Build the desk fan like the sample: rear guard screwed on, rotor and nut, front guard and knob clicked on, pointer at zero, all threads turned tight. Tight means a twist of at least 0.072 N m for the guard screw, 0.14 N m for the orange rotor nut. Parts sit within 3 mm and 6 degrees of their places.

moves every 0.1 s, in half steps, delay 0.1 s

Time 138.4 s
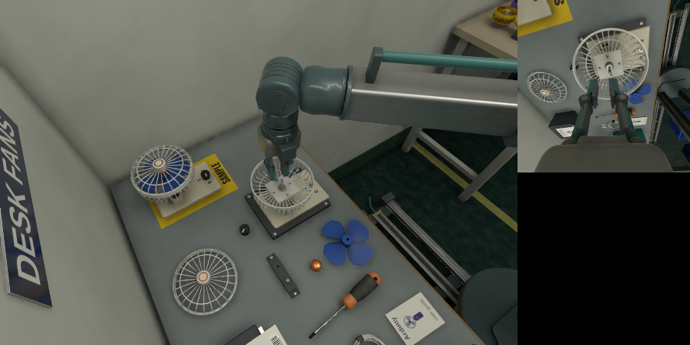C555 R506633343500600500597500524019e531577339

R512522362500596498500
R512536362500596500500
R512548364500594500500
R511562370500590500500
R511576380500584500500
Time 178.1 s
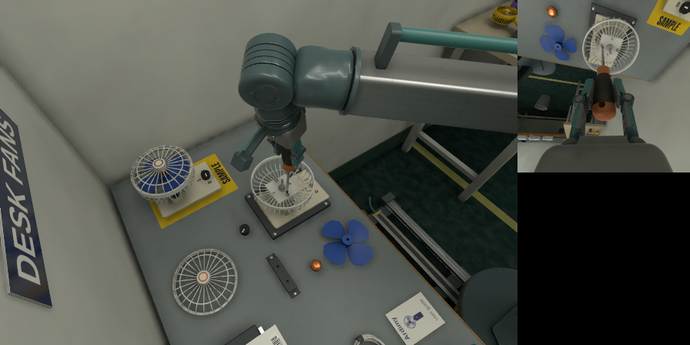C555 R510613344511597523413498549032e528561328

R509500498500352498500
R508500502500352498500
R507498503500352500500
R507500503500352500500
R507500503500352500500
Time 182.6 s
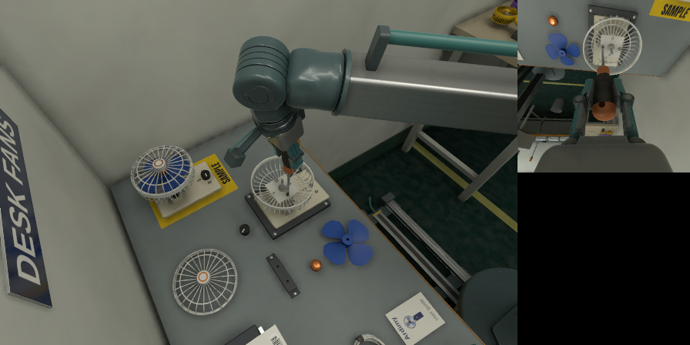C555 R510615344524596511461499592032e521563333

R497506507502606500500
hold
R500504502502526500500
hold
hold
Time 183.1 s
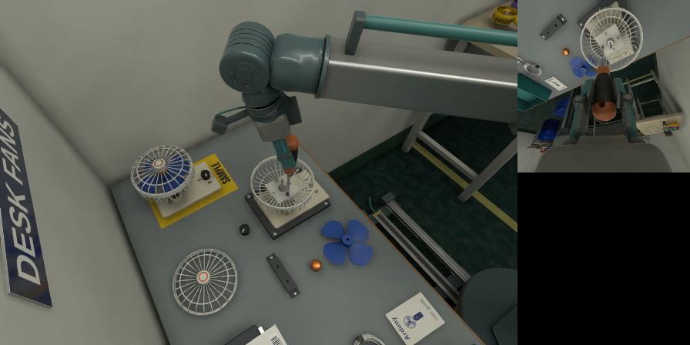C555 R509615345527596502495499600032e519563340

hold
hold
R500496502502498500500
R500488500500486500500
R500486498500452502500
R501488496500414502500
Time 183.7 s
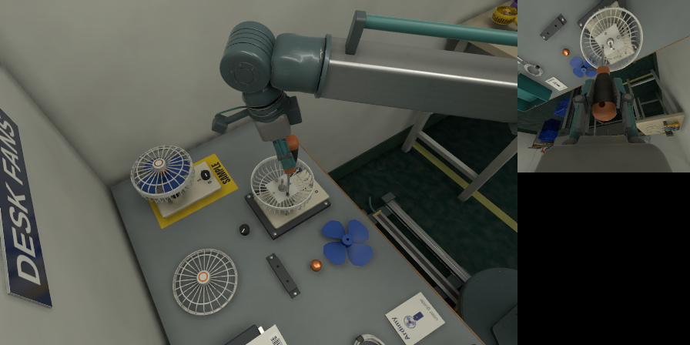C555 R509615345526596503492499600032e519562339

R503494494500386502500
R503498493502374500500
R505498493502368500500
R507498495500366500500
R507500497500366500500
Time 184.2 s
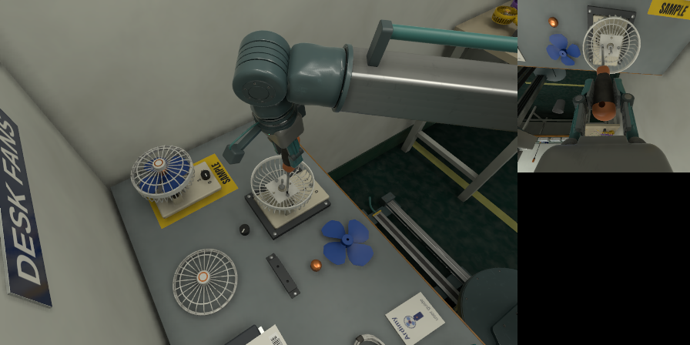C555 R510614344513597522418499557032e527561329

R507500497500366500500
R506500499500366500500
R508500500500366500500
R507500503500364500500
R507500503502364500500
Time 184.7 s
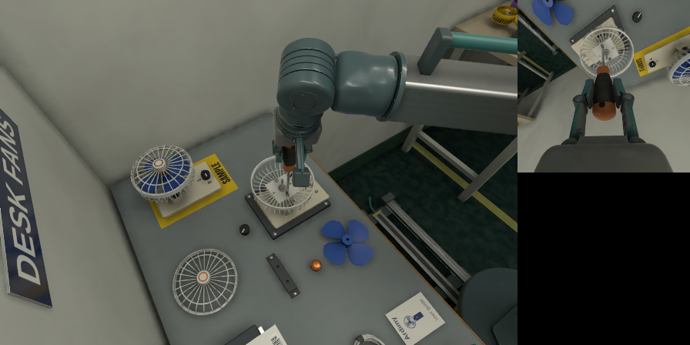C555 R511614343493597524403499476032e542561327

R505500505502366500500
R505500505502366500500
R505500507500366500500
R503500507500366500500
R503498507500366500500
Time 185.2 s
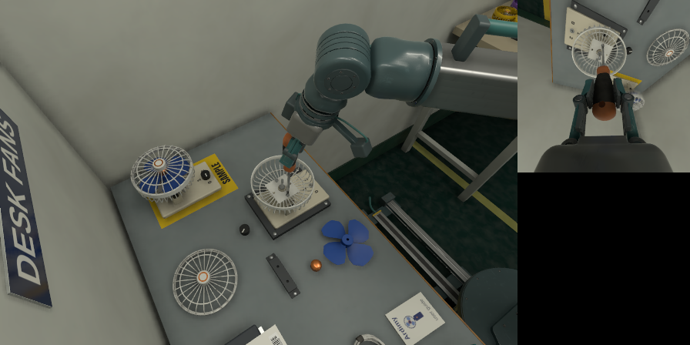C555 R512614344476597509461499408032e551561337

R500500508500372502500
R499508506500406502500
R499516504
R500514500500494500500
R500508498500530500500
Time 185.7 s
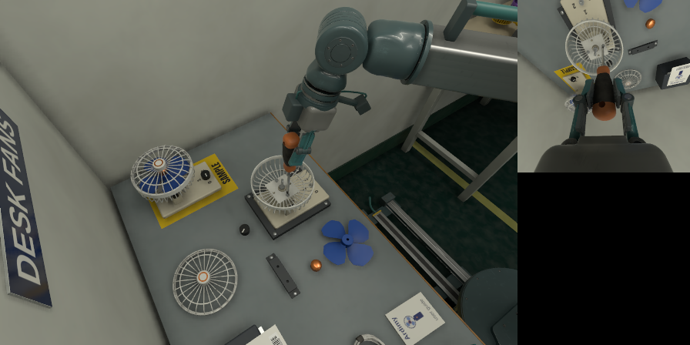C555 R512615346475597491527498404032e551563345

R501508496500560498500
R501508496500582498500
R499506494500600498500
R499506494500614498500
R497506493500622500500
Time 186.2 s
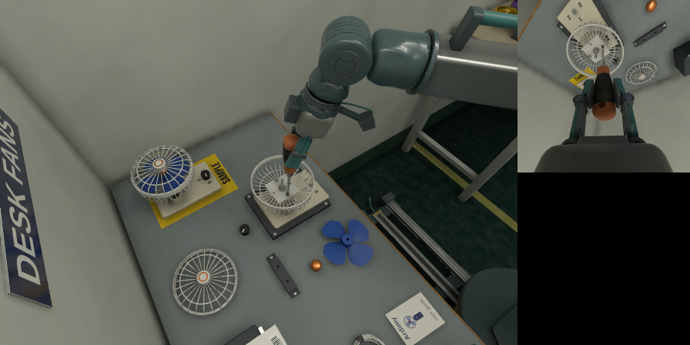C555 R512615345474597504481499402032e551563337

R497506493500626500500
R495506495500626500500
R495506495500626500500
R493506497500628500500
R493504497500622500500
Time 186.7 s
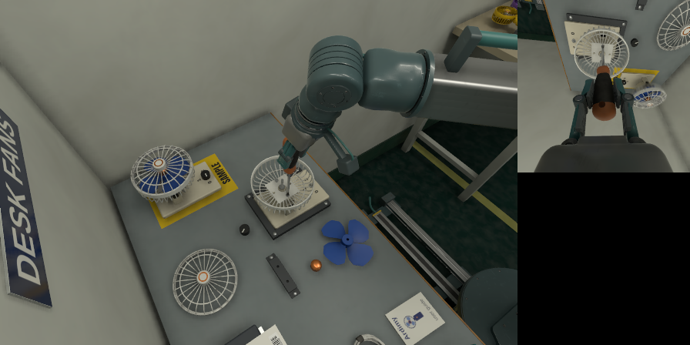C555 R512615344486597522413499450032e543563328

R494504499500590500500
hold
hold
hold
hold
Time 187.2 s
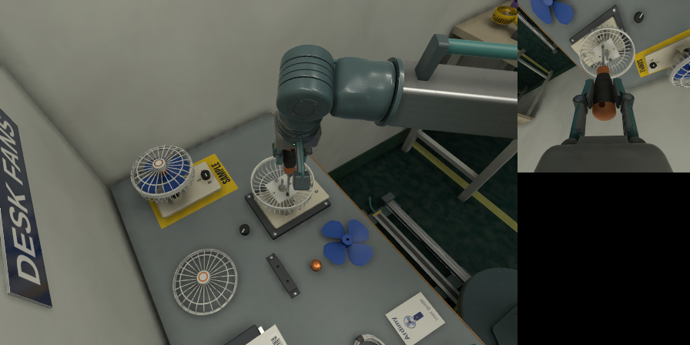C555 R511615343498597526400499495032e537563326

hold
R498504500500538500500
R496506501500572500500
R494506501500598500500
R493504503500604500500
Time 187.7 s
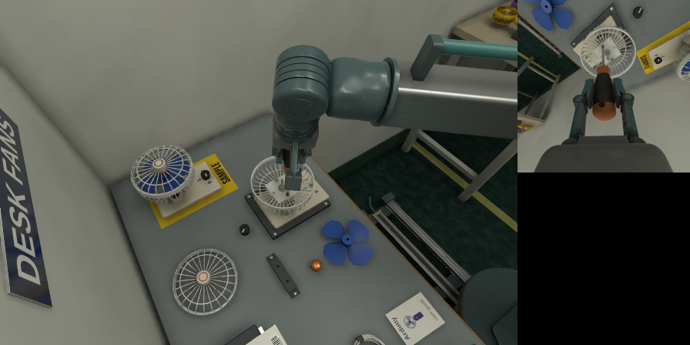C555 R511615343504596526401499517032e532563326

R496504501500580500500
hold
R498504500
hold
hold
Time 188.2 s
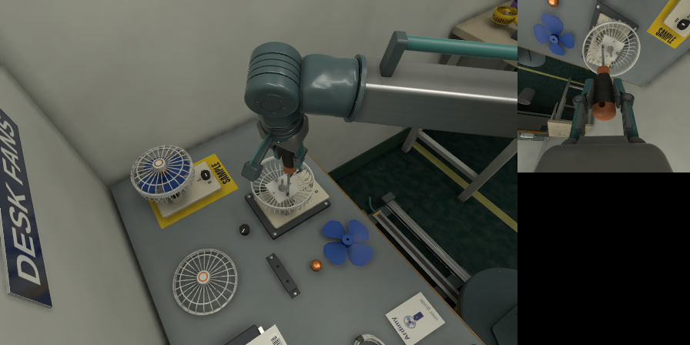C555 R510615344514596523416499554032e527563328

hold
R500502500500498502500
R500498500500494502500
R500484500
R502468500500490500500
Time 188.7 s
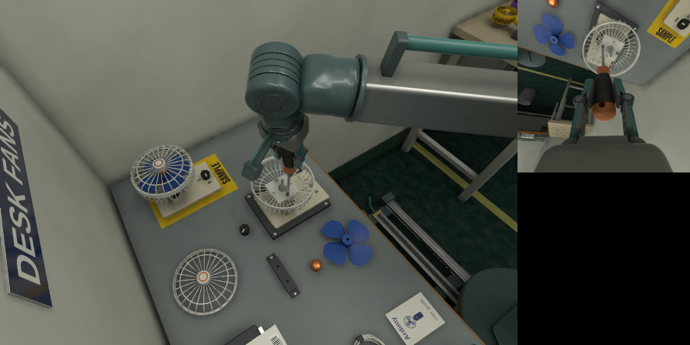C555 R510615344513597523415499552032e527562328

R506466501500454502500
R510474500500412500500
R514488503500380500500
R515494505500364500500
R518496512500360500500
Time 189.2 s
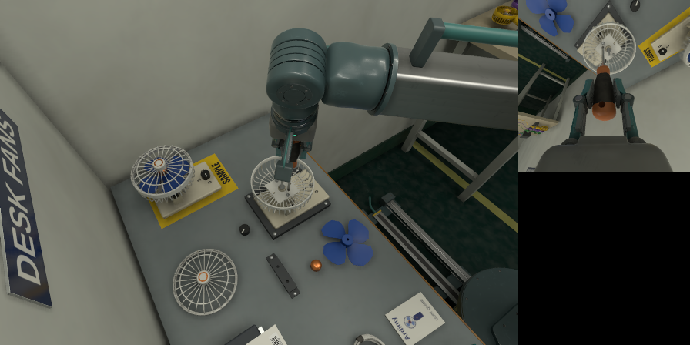C555 R512611344499597525400499498032e537558327

R517498518500358500500
R516498521500356502500
R514500525500356502500
R510498531500358502500
R506498532502358502500
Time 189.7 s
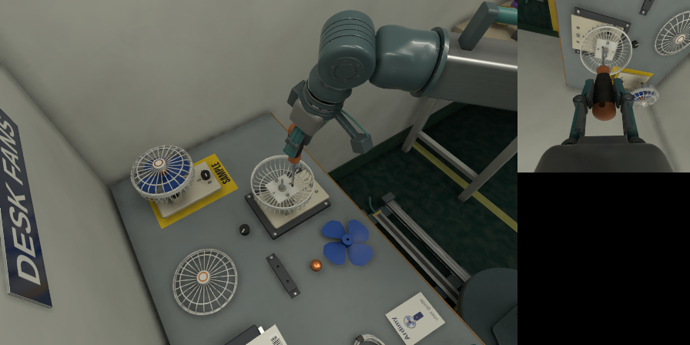C555 R515610348478597512447498415032e552558337

R498498534502358502500
R493500535500358500500
R486500532500356500500
R480500531500356500500
R475500526500356502500
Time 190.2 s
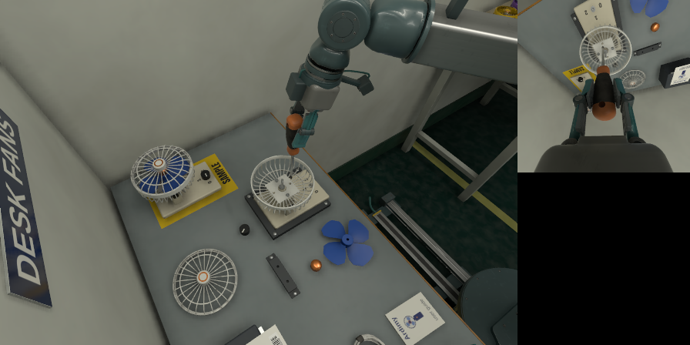C555 R514610355478597488542498409032e550558355

R472498521500356502500
R471500515498354502500
R470500508498354500500
R471500503498354500500
R472500499500354500500
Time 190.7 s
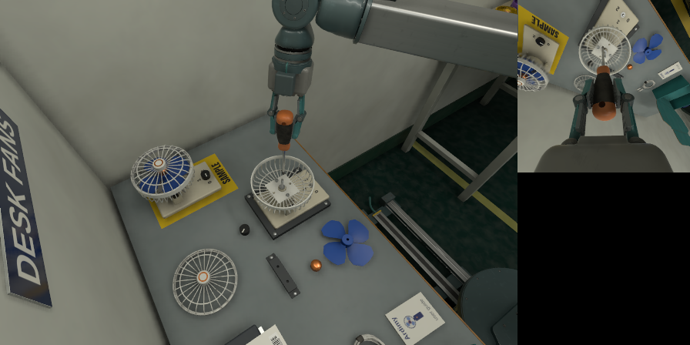C555 R508610358498597474599498487032e532558365

R474498495500354502500
R479498492498354502500
R483500491498354500500
R488500489498360500500
R491500492500398500500
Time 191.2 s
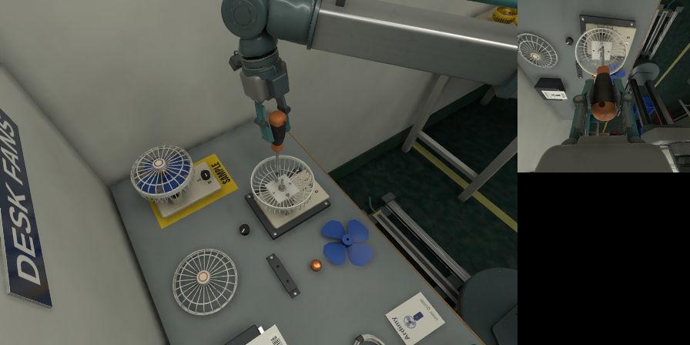C555 R504610356521597484564499577032e516558359

R496498497500442500500
R500498500500476500500
hold
R500500500
hold
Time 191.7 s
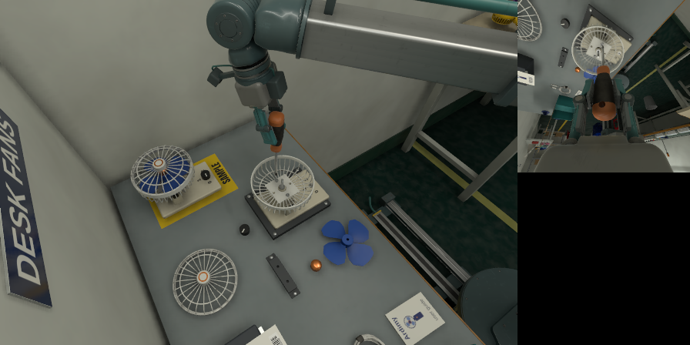C555 R503610356524597490542499591032e513558356

R500506500
R502516500498500500500
R502524500
R502526500
R500520500500512498500
R502512500500534498500
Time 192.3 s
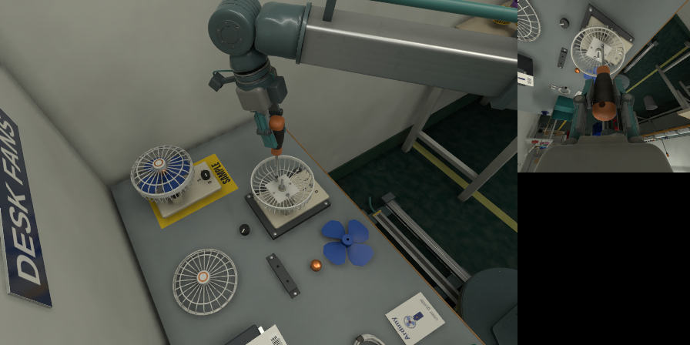C555 R503614356525596489543499590032e514562357

R502506502500566500500
R505506505500600500500
R505506505500624500500
R505506505500638498500
R506504503500644498500
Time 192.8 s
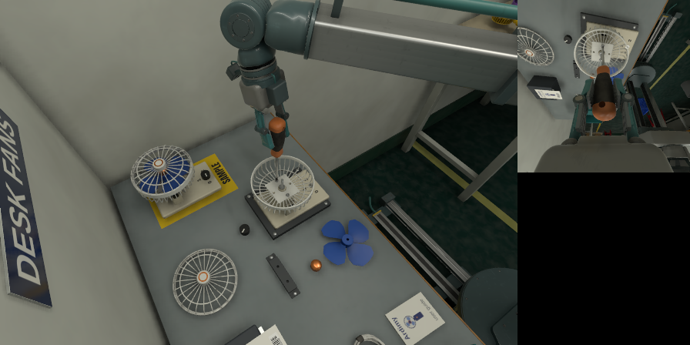C555 R504615357515596477585500553032e521562364

R506504501500646498500
R508504502502646498500
R508504500500646498500
R506504499500646500500
R507504497500646500500
